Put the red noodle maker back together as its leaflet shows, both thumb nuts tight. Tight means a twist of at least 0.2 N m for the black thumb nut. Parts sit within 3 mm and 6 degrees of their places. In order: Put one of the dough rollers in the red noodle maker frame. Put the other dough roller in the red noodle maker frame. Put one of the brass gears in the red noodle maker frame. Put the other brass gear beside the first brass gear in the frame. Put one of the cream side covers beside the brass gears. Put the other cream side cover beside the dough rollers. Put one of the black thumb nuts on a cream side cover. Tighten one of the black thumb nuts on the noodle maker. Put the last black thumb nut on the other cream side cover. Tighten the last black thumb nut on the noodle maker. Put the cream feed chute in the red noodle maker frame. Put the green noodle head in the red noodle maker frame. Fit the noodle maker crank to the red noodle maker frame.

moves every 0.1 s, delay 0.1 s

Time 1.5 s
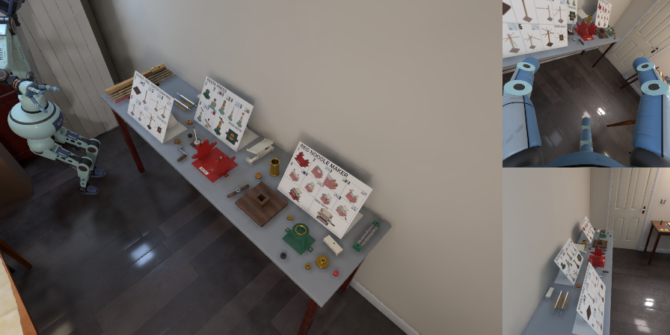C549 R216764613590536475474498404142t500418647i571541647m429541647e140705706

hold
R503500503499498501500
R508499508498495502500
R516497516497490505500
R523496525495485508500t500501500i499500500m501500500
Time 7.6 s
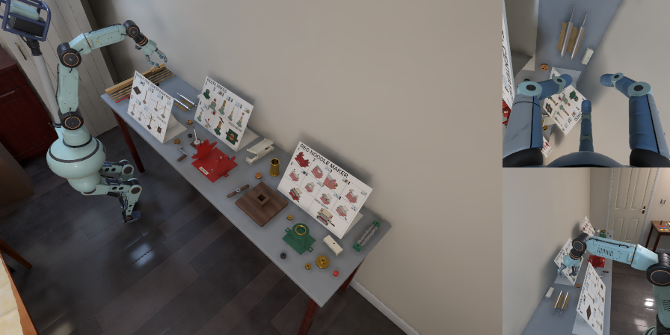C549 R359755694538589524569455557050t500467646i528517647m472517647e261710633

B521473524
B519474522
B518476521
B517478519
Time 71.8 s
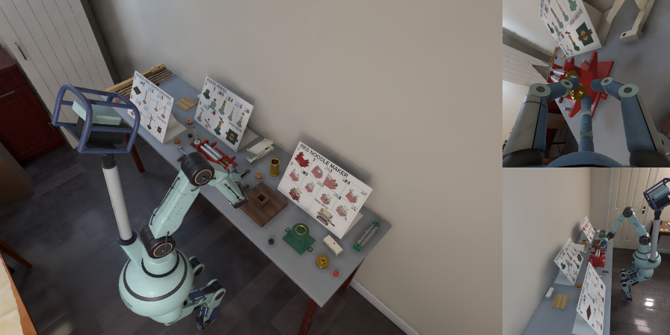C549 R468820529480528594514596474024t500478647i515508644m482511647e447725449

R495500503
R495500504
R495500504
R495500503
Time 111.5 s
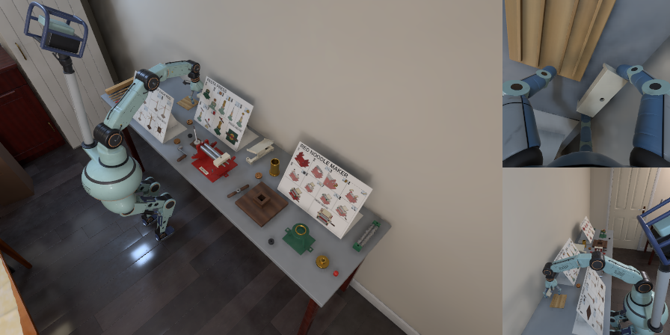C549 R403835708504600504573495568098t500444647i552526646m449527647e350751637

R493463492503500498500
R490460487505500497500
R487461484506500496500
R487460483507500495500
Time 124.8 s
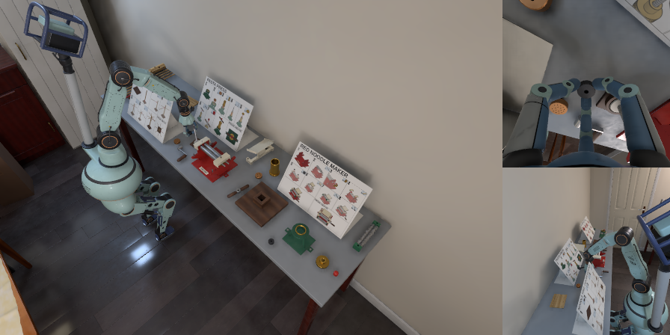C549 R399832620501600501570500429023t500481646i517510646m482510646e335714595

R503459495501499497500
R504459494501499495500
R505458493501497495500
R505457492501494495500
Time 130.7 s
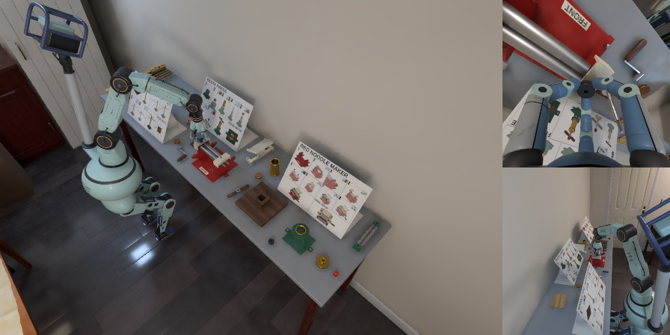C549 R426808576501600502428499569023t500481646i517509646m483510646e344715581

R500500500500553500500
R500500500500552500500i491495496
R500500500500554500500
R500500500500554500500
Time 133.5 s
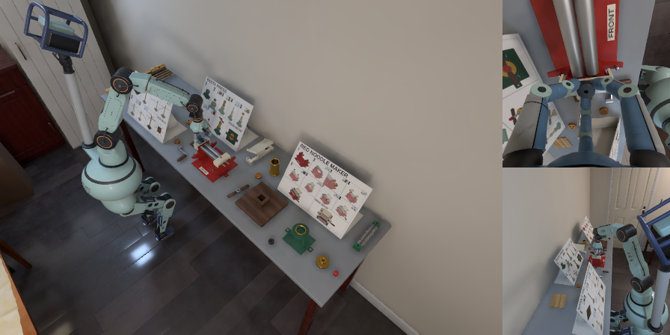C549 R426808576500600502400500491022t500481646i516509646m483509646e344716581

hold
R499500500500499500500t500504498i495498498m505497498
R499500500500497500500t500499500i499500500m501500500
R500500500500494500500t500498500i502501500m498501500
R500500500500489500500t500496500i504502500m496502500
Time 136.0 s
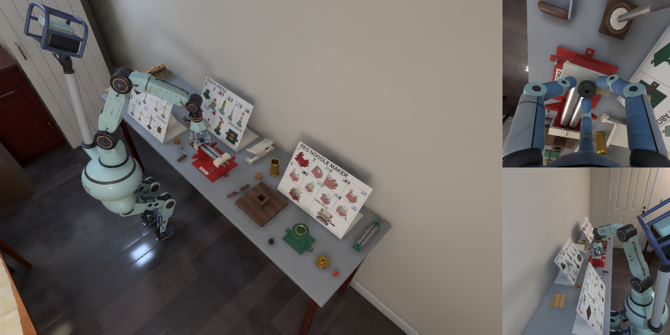C549 R426808576501600500570499572036t500474646i523513646m477513646e344715582

R500501500500446500500
R500500500500446500500
R500500500500445500500
R500500500500447500500t500505500i495497500m504498500
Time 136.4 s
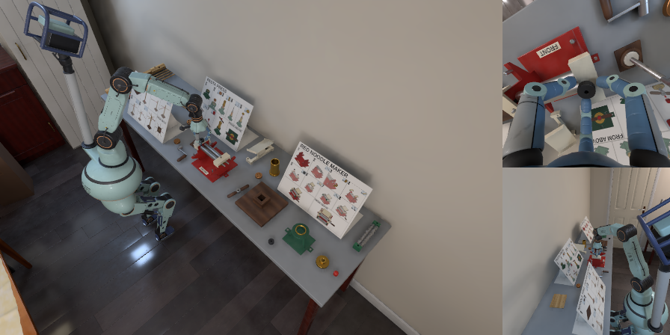C549 R426808576501600501504499600036t500474646i523513646m477513646e344715582

R500500500500446500500t500501500i498499500m501500500
R500500500500447500500t500504499i494497498m505497498
R500500500500446500500t500504500i496498500m503498500
R500500500500448500500t500504501m503498501
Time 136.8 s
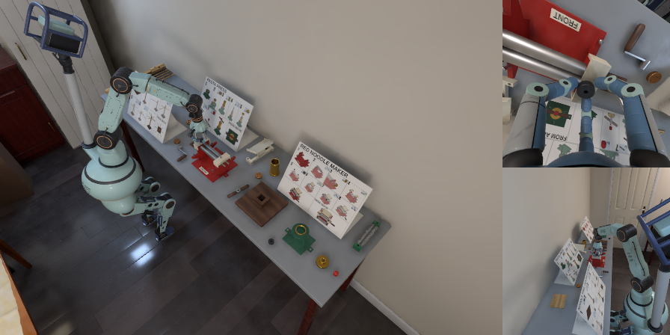C549 R426808576500600502430499572031t500477646i520511646m479512646e344715581

R500500500500468500500t500503501i498498501
R500500500500493499500t500497500i497498500m503498500
R500500500500520499500t500500499i500499500m501500500
R500500500500541500500t500505498i496497498m505498498
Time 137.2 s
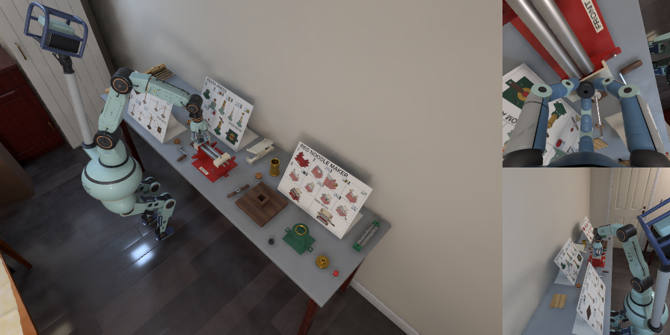C549 R426808575500600502405500532025t500479647i517510647m481511647e344715581

R500500500500550500500t500510497i491495495m508495496
R500500500500552500500t500511496i488494494m511492494
R500500501500552500500
R500500501500552501500
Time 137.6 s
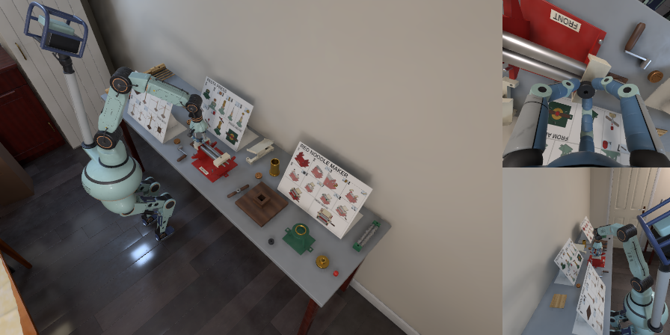C549 R426808575501600501448500585023t500481646i516509646m483512646e344715581

R501500500500552500500
R501500500500552500500i489495495
R500500500500551500500
R501500500500552500500
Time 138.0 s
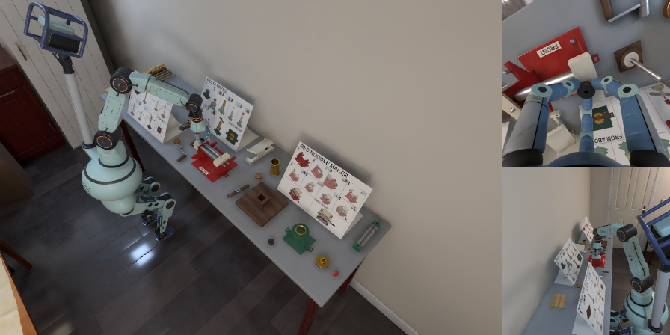C549 R426808576501600500523499597023t500481646i516508646m484512646e344715582

R501500500500551500500
R500500499501551500500
R500500499500553500500
R500500499500552500500
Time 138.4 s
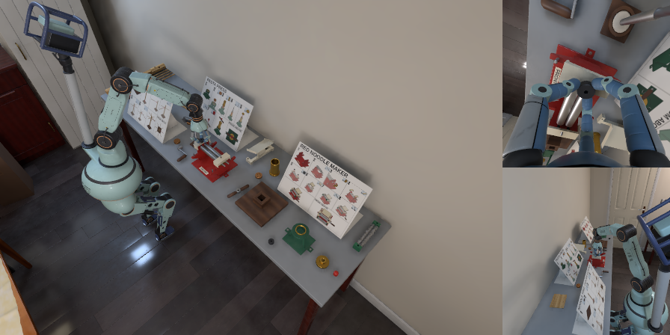C549 R426808576500600500585500553023t500481646i516509646m484512646e344715582

R500500499500551500500
R500500499500552500500t500508497i488496494m509491495
R500500499500551500500
R500500499500552500500
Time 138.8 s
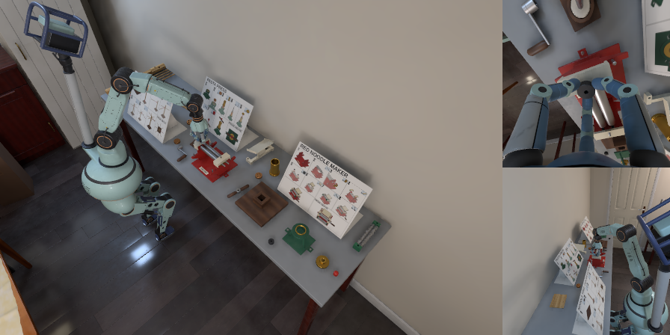C549 R426808576500600500597500477023t500481646i517509646m484512646e345716582

R499500499500552500500
R499500499500552500500
R499500499500552500500
R499500499500552500500
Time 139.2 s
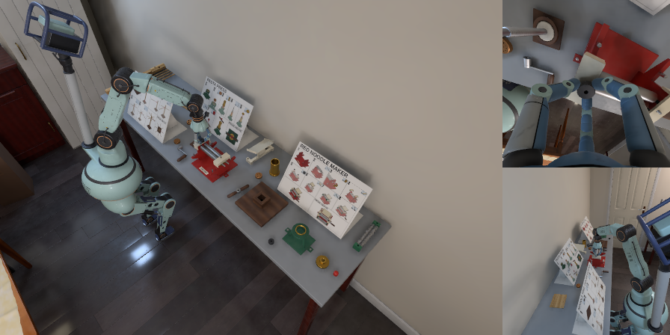C549 R426808576499600501543501410023t500481646i516509646m483511646e345716581

R499500499500551500500
R499500499500552500500t500509496m510493495
R499500500500553500500
R499500500500551500500
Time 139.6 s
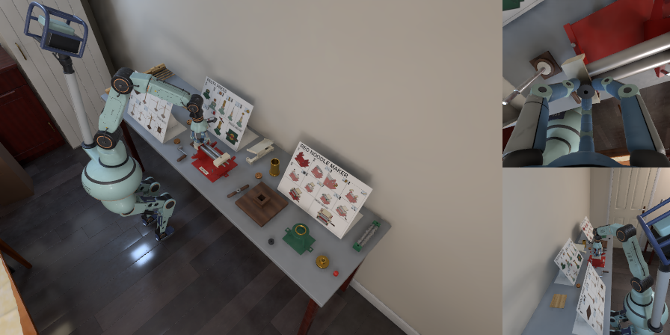C549 R427809576500600501476501403022t500481646i516509646m483511646e345716581

R499500500500550500500
R499500500500551500500
R499500500500551500500
R499500500500547500500
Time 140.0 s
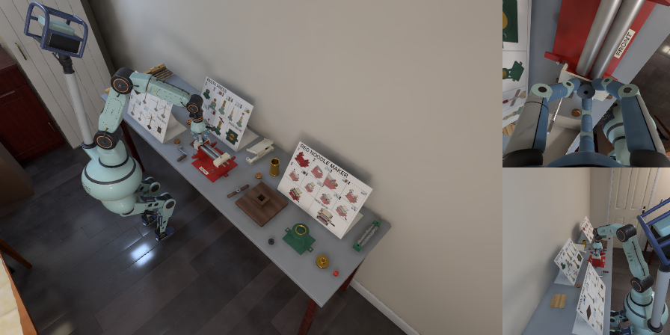C549 R426809575500600501414501448022t500481646i516509646m483511646e345716581

R499500500500530501500
R499500500500510501500
hold
hold
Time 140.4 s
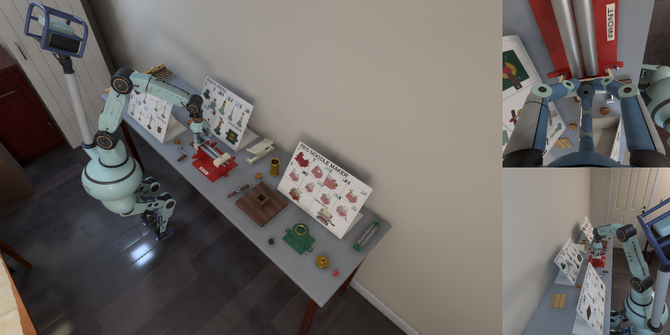C549 R426809575500600501400500492022t500481646i516509646m483511646e345716581

R499500501500498500500t500505498i494498498m505497498
R499500501500497500500t500501500i499500500m501500500
R500500500500495500500t500498500i502501500m498501500
R500500500500489500500t500496500i504502500m496502500
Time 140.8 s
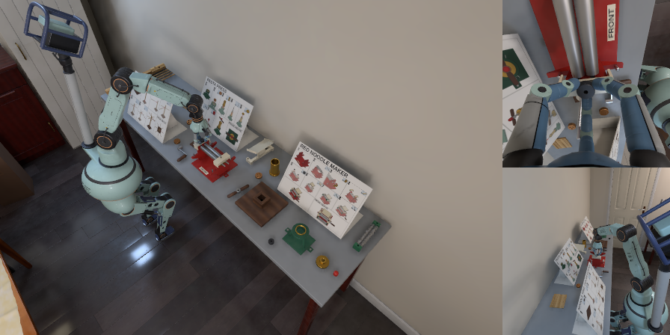C549 R426808575500600501401500489024t500480647i517509646m483511646e345716581

R500500501500472500500t500494500i506503500m495503500
R500500501500454500500i505503500m496502500
R500500500500447500500
R500500500500447500500m499500500
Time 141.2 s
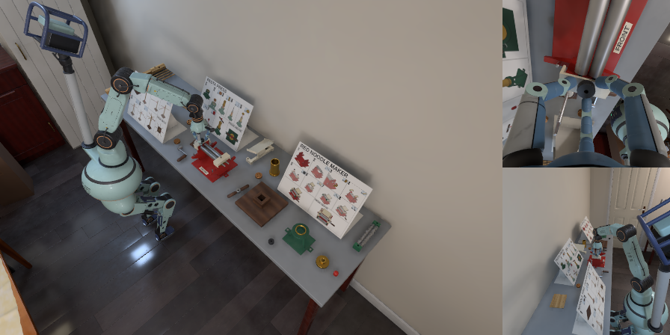C549 R426809576500600501425500434036t500474647i522513646m478514646e345716581

R500499500500446500500
R500499500500445500500
R500500500500444500500
R500500500500446500500
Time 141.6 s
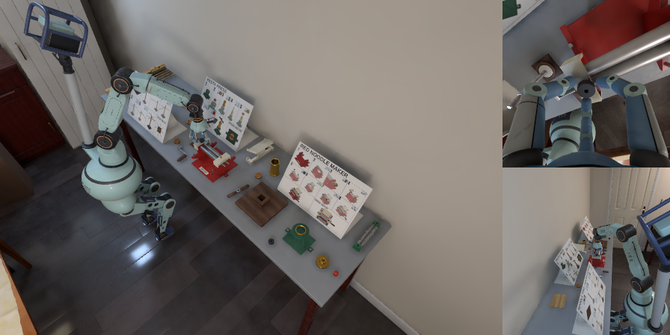C549 R426808576499600501488501401037t500474647i523513646m477513646e345716581

R500500500500447500500
R500500500500445500500
R500500500500446500500
R500500500500446500500
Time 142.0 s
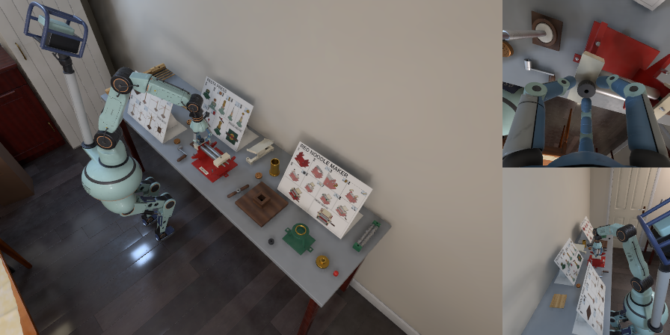C549 R426808576500600500565500424037t500474647i523513646m477513646e345716582

R500500500500445500500
R500500500500445500500
R500500500500446500500
R500500500500446500500
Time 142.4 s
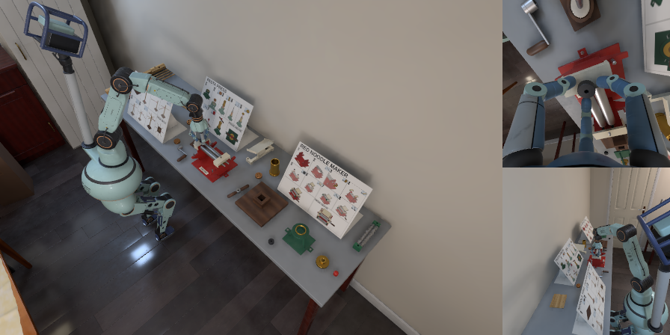C549 R426808576500600500600500497037t500474647i523513646m477513646e344716582

R500500499500446500500
R500500499499445500500
R500500500499447500500
R500500501500446500500
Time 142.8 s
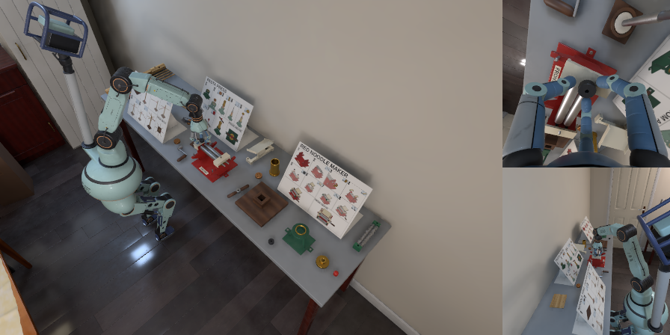C549 R426808575501600500569499572037t500474647i523513646m477513646e344715582

R500500500500447500500
R500500500500446500500
R500500500500446500500
R500501500500446500500t500506500i495497500m505497500
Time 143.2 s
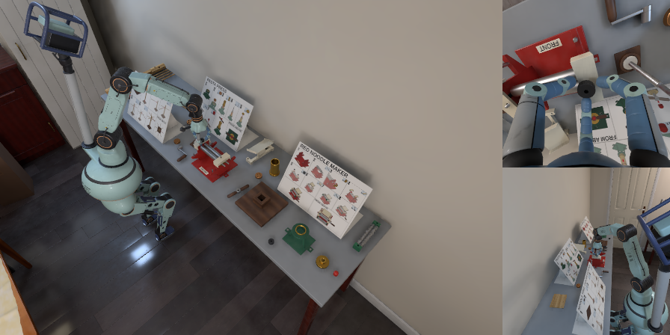C549 R426808576501600501485499599037t500474647i523513646m477513646e344715581

R500500500500446500500t500502500i498499500m502499500
R500500500500445500500t500505498i494497498m506496498
R500500500500445500500t500505500i496498500m504497500
R500500500500449500500t500504500
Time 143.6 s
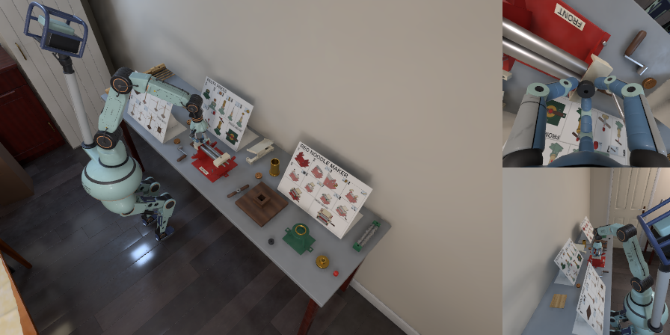C549 R426808576500600502417499556026t500479646i518511645m481510646e345716581

R500500500500468499500t500498501i501500501m498501501
R500500500500492499500t500501498i498498498m503499498
R499500500500520500500t500505497i494496496m508497496
R500500500500542500500t500507498i492495497m509496497
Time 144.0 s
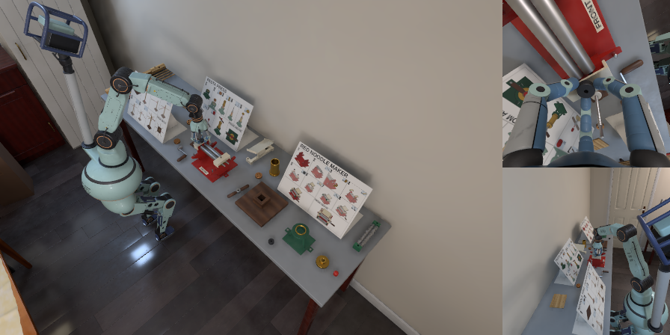C549 R426808576501600502407500535025t500479646i517510646m482510646e344715581

R500500500500551500500t500505499i494497498m506496498
R500500500500552500500t500505499i493497498m506495498
R500500500500552501500t500506498i492496497m507494497
R500500500500551501500t500507497i491496496m509494495
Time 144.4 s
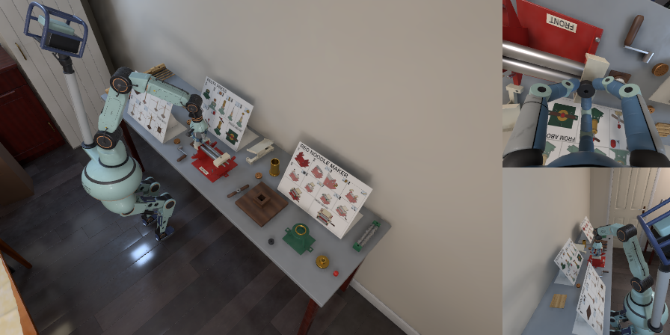C549 R426808576501600501456499590023t500480646i517509646m483510646e344715581

R500500500500552500500t500508497i490495496m510493495
R500500500500552500500i490495495
R500500499500552500500
R500500499500552500500
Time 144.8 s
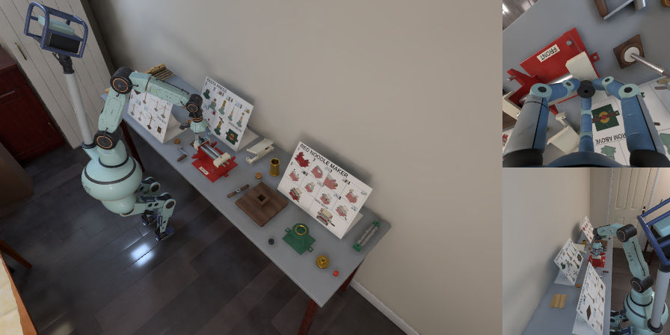C549 R426808576501600501533499594023t500481646i517509646m483510646e344715582

R500500500500551500500
R500500500500551500500
R500500500500552500500
R500500500500551500500
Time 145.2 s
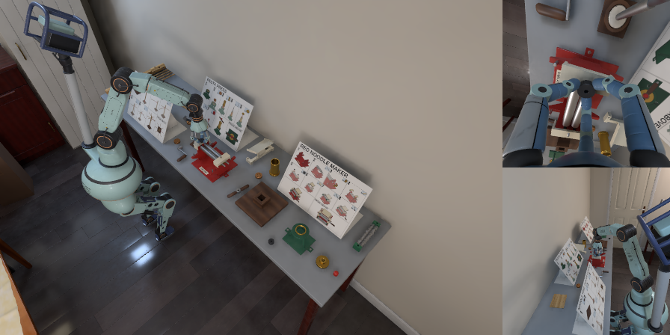C549 R426808576500600500594500535022t500481646i517510646m483510646e344716582

R500500499500552500500
R500500499500552500500
R500500500500552500500
R499500500500552499500
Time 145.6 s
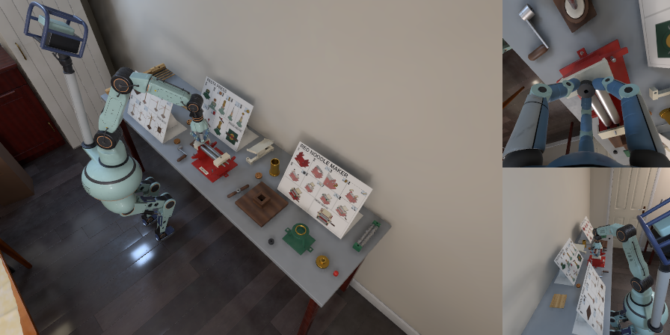C549 R426809576500600500595500468022t500481646i517509646m484510646e345716582

R499500500500552499500
R500500500500552500500i489496495m509492495
R500500499500551500500
R500500499500552500500
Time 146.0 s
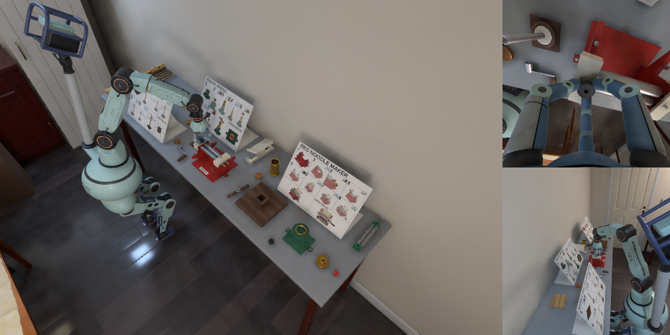C549 R426809576499600500544500410022t500481646i517510646m483510646e345716582

R499500500500552500500
R499500500500552500500
R499500500500551500500
R500500500500550500500
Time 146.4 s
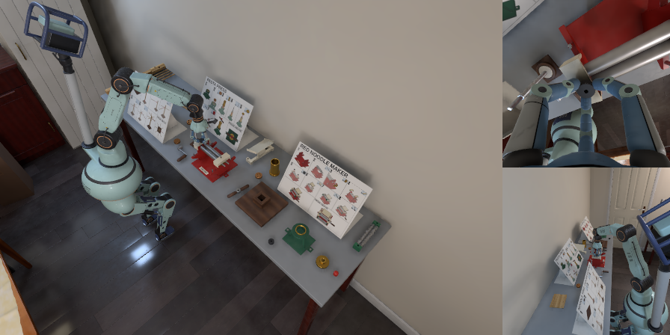C549 R426809576499600501458500409022t500481646i517510646m483509646e345716581

R500501500500552500500
R499500500500552500500
R499500500500550500500
R500501500500548500500
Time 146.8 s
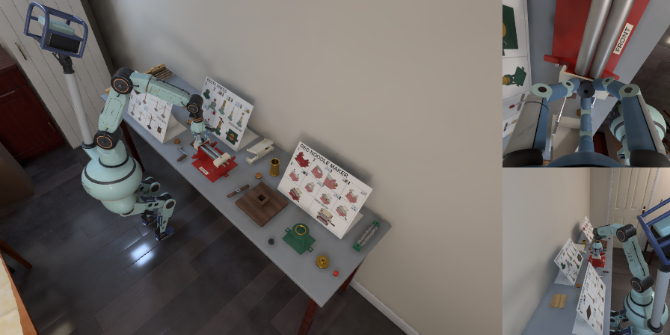C549 R426809576500600501410500457022t500481646i516510646m483509646e345716581

R500500500500530500500
hold
hold
R500500500500500500500
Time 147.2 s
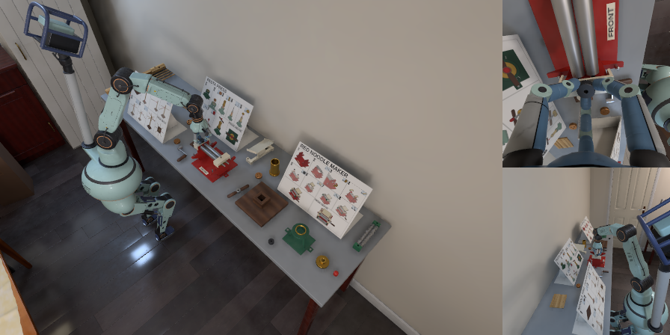C549 R426809576500600502400500491022t500481646i516510646m483509646e345716581

Rt500506497i493497497m507495496
R500500500500499500500t500502499i497499499m503498499
R500500500500497500500t500499500i501501500m499500500
R500500500500494500500t500497500i503502500m497501500
R500501500500489500500t500495500i504502500m496503500
R500501500500473500500t500494500i505503500m495504500
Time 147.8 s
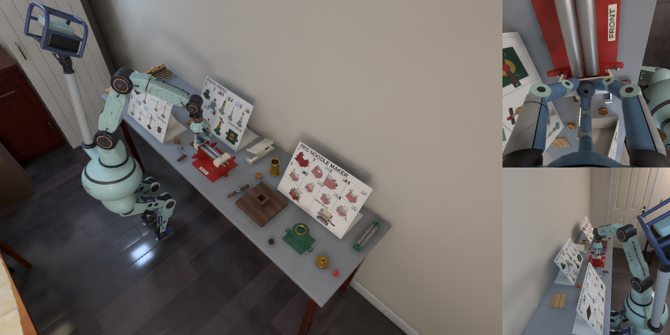C549 R426809576500600502401500487026t500479646i517511646m481510646e345716581

R500500500500455500500t500496500i504502500m497503500
R500499500500447500500i503501500
R500500500500446500500i501500501
R500500500500447500500i501500501
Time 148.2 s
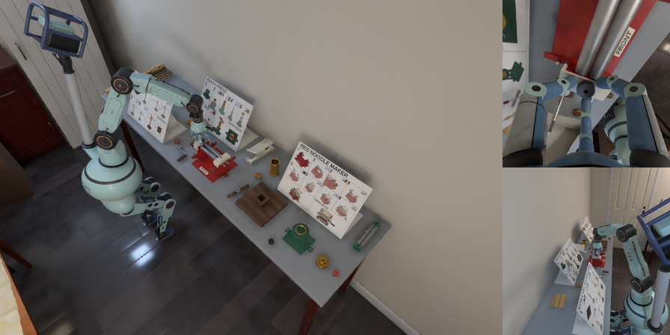C549 R426809576499600501425500433036t500474646i522513646m477513646e345716581

R500500500500445500500
R500500500500446500500
R500500500500446500500
R500500500500445500500
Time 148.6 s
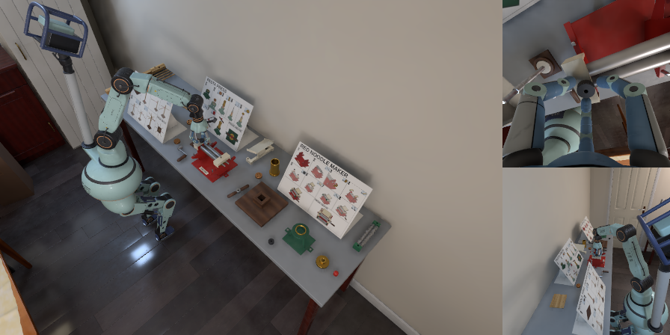C549 R426809576499600501508501400037t500474646i523513647m477513646e345716581

R500500500500446500500
R500500500500446500500
R500500500500446500500
R500500500500445500500
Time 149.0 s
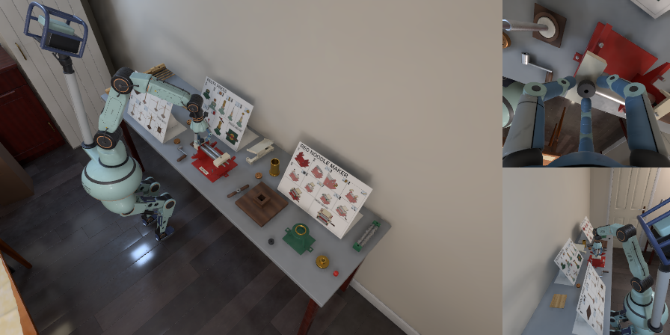C549 R426809576500600500579500439037t500474646i523513647m477513646e345716582

R500500500500446500500
R500500500500445500500
R500500500500446500500
R500500500500446500500
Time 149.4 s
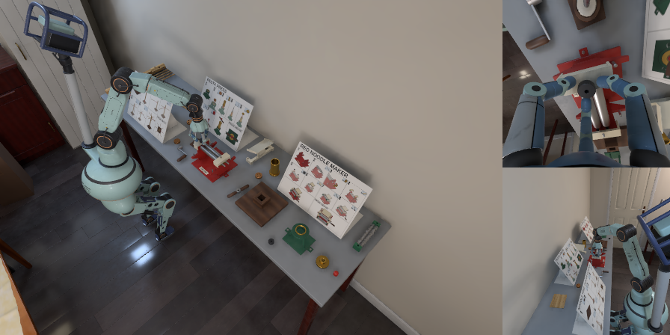C549 R426809576500600500600500507037t500474646i523513647m477513646e344716582

R500500500500447500500
R500500500500446500500
R500500500500445500500
R500501500499446500500
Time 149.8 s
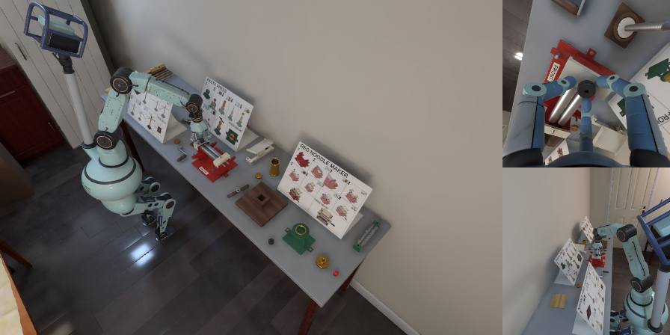C549 R426809576501600501562499578037t500474646i523513647m477513646e344715582

R500501500499445500500
R500500500500445500500
R500500500500447500500t500505500i495497500m504498500
R500500500500446500500t500502500i498499499m501499500
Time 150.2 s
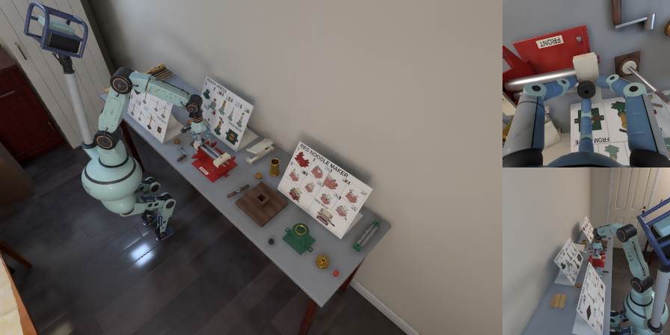C549 R426809576501600501474499597037t500474646i523513647m477513646e344715581

R500500500500446500500t500504499i494496498m506497498
R500500500500445500500t500504500i496497500m504498500
R500500500500449500500i497498501
R500500500500468500500t500503501i498499501m498501501
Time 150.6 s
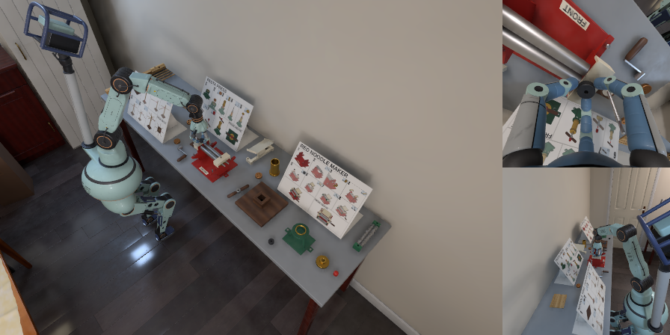C549 R426809576500600502417499556027t500478646i518510646m481511645e345716581

R500500500500493500500t500499500m501500500
R500500500500520500500t500503498i495497497m505497497
R500500500500541500500t500506497i491494495m509495496
R500500500500550500500i492496496
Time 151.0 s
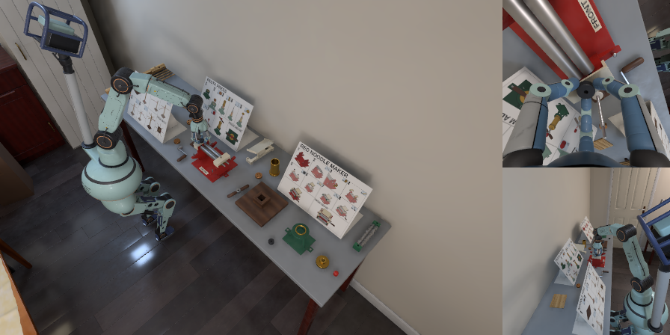C549 R426809576500600502414499550024t500480646i517509646m482511646e345716581

R500499500500552500500t500506498i492496496
R500499500500552500500t500506497i490496495m508494496
R500500500500553500500t500507497m509493496
R500500500500551500500
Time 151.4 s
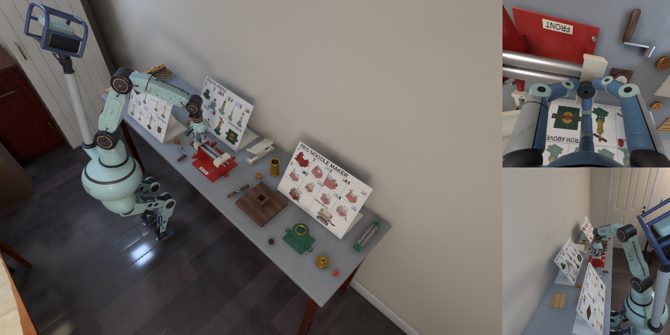C549 R426809576501600501475499597023t500481646i517509646m483511646e344715581

R500499500500552500500
R500499500500551500500
R500500500500551500500
R500500499500551500500
